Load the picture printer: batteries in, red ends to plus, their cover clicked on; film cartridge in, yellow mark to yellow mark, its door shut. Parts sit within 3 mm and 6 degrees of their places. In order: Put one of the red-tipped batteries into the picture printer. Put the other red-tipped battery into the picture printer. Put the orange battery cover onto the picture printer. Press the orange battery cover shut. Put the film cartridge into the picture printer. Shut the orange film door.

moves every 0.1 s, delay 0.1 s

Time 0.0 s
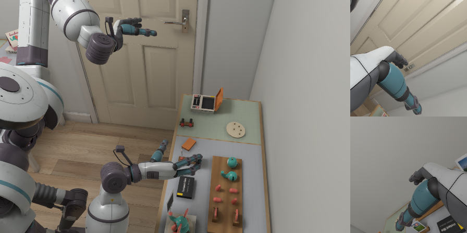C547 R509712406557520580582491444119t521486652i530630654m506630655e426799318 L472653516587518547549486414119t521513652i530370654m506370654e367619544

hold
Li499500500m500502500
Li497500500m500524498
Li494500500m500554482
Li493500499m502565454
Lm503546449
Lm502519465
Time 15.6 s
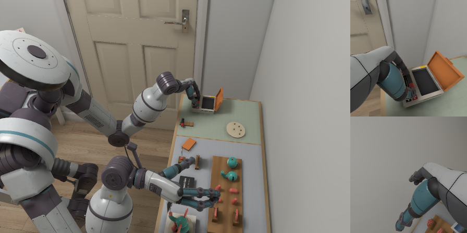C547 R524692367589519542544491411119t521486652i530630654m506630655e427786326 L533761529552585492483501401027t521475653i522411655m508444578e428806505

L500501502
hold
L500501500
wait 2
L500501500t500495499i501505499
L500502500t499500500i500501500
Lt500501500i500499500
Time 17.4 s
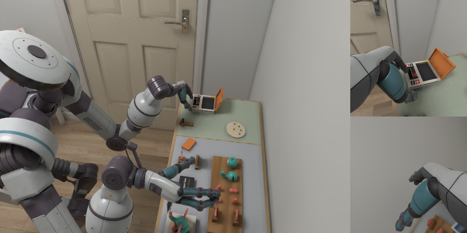C547 R524692367589520542544491411119t521486652i530630654m506630655e427786326 L521755515553585494488501401041t521484653i521400655m508445589e427807498

L467498456500496500500e480503439
L471500462500497500500e480502450
L477500470499497501500e482500462
L484500479e488499474
L490500486500499501500e492499484
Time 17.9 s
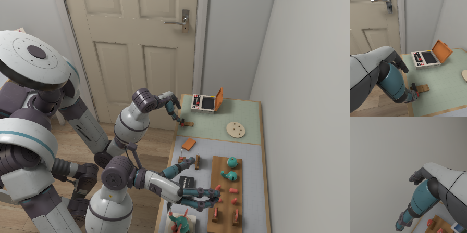C547 R524692367589519542544491411119t521486652i530630654m506630655e427786326 L507754496553584497494500400041t521484653i521400655m508446593e418808471

L495501493
hold
hold
hold
L502505501e498502504
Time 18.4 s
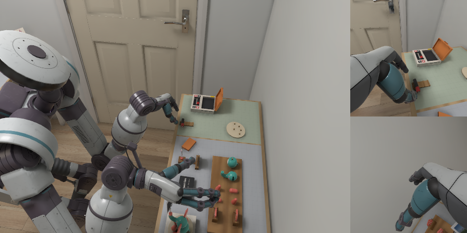C547 R524692367589519542544491411119t521486652i530630654m506630655e427786326 L505755494553585497494500400041t521484653i521400655m508446593e416808467

L505510501500501500500e496505512
L510519503500502500500e493509525
L513524503e492510535
L513524503499502500500e493509536
L511519502e496507531
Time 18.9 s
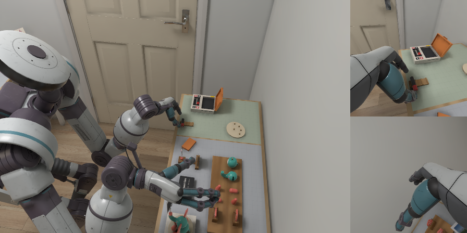C547 R524692367589520542544491411119t521486652i530630654m506630655e427786326 L509763495553585496493500400041t521484653i521400655m508446593e413811476

L507513501e498504522
L504507500500501500500e499502513
Le500500506
hold
hold
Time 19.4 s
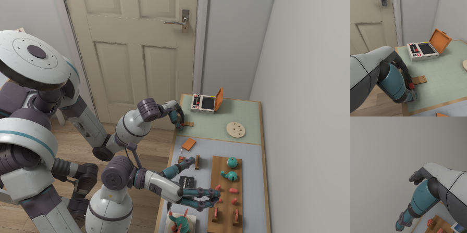C547 R524692367589520542544491411119t521486652i530630654m506630655e427786326 L512767495552585495491500400041t521484653i521400655m508446593e412813486

Lt500496500i500504500
Lt500495500i500505500
Lt500495500i501505500
Lt500496500i501506500
Lt500496500i501506500
Li500506500
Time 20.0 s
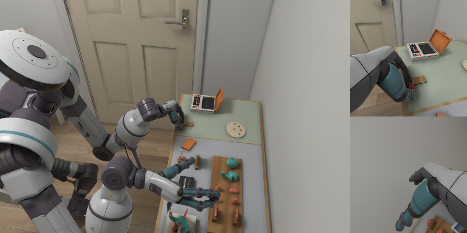C547 R524692367589519542544491411119t521486652i530630654m506630655e427786326 L512767495553585495491500400033t521479653i522406655m508446593e412813486

Lt500496500i500506500
Lt500499500i500503500
Lt501495499i501505499m500500498
Lt501491499i501509498m500501496
L500499500
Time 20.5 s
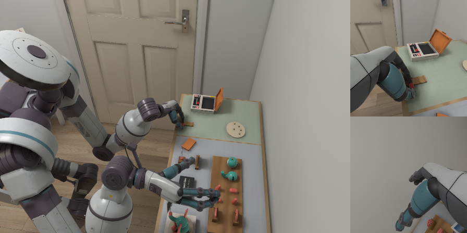C547 R524692367589519542544491411119t521486652i530630654m506630655e427786326 L512767495553585495491500400029t521477653i522411655m508446592e412813486

L500496500501501500500t500489498i501510498m500500496
L501493501502504499500m500500496
L501490503505509499500m500500496e504500521
L502487506509515499500t501490499m500500496e502501534
L503486509513522499500e498502545
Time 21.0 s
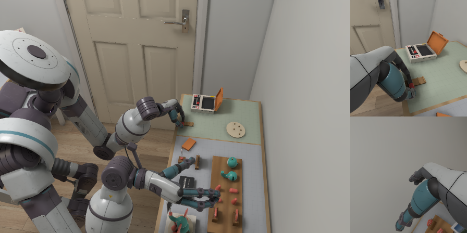C547 R524692367589519542544491411119t521486652i530630654m506630655e427786326 L512765495553585495485503401027t521476653i522412655m509446585e413813490

L504486511516528498500m500500496e490502554
L504488514519533497500e483501565
L504489515520535497500m500499497e478497573
L504492516520536497500e475492578
L505492516520536497500e474484582
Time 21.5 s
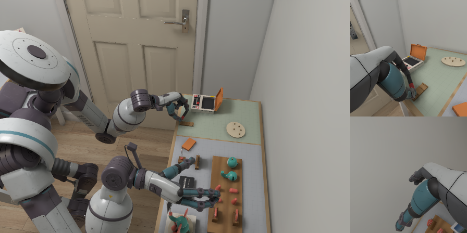C547 R524692367589519542544491411119t521486652i530630654m506630655e427786326 L514759501552585495442531425027t521476653i522412655m509446580e409813518

L505493517520536497500e472477586
L505493517520536497500
L504494517519536497500
L504495517519535497500
L505495517519535497500e478463557
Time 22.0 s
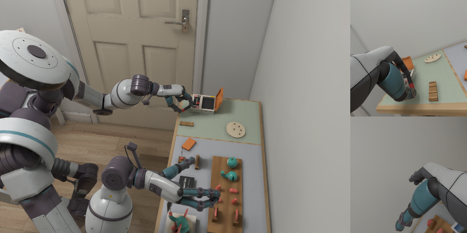C547 R524692367589519542544491411119t521486652i530630654m506630655e427786326 L516755508552585495415551487027t521476653i522412655m509445579e397799560

L505496517519535497500e483463547
L506497516518535497500e487451553
L506497517519535497500e492433562
L506497518519535497500e498427556
L506497518520535497500e506433543
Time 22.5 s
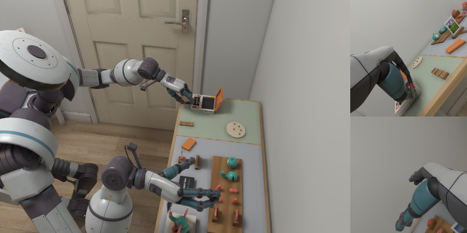C547 R524692367589519542544491411119t521486652i530630654m506630655e427786326 L518754516552585495430547554028t521476653i522412655m509445579e390775590

L506497518520536497500e514449527
L506498517520536498500e523467513
L507499516520536498500e531481502
L506499515519534498500
L505499513516529498500
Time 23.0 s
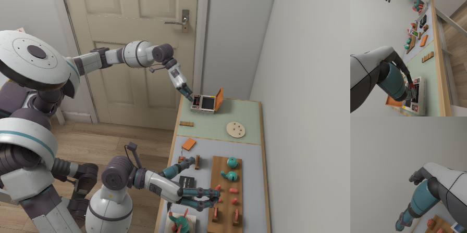C547 R524692367589520542544491410119t521486652i530630654m506630655e427786326 L521753525553584494479520596028t521476653i522412655m509445579e398752602

L504499510513523499500
L503500506510516500500
L502500504507510500500
hold
hold
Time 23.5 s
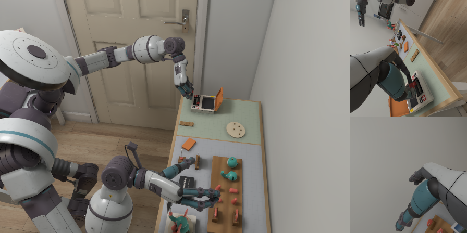C547 R524692367589520542544491410119t521486652i530630654m506630655e427786326 L523752530553584492516499599027t521476653i522412655m509445579e409749600

hold
hold
L503503500
L506507499
L510513498500500501500
L512516497
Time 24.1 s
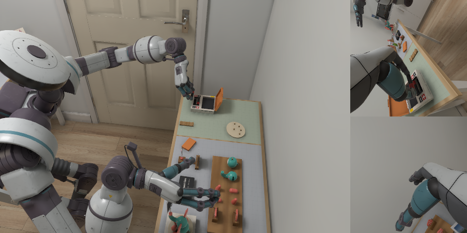C547 R524692367589519542544491411119t521486652i530630654m506630655e427786326 L524754530553585492516499599027t521476653i522412655m509445579e410750599

L509517498
L505514499
L501509500
L500505500
L500503499500499500500
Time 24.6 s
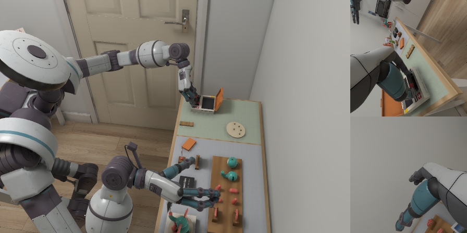C547 R524692367589520542544491411119t521486652i530630654m506630655e427786326 L528761529552585492517499599027t521476653i522412655m509445579e412753597

hold
L500501499
L500501499
hold
hold
